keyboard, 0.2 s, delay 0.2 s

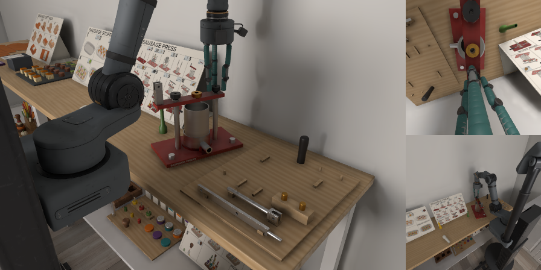R 40 333 962, -1 100 0, -92 -1 38, 37. Base. Camera 546, 0 47 88, 100 0 0

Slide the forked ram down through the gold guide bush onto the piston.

> d9 r7 s24 i2 q9 j1 x4
